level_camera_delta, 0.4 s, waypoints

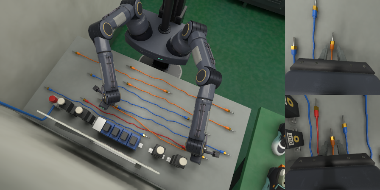R -224 1036 342, -35 92 18, 46 0 89, 28. L 317 1034 31, 36 92 -15, -38 -1 -92, 28. Base. Camera 1060, 0 94 35, 100 0 0

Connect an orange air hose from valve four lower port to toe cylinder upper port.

R501513502500500500500 L500512501500499500500 B500500500
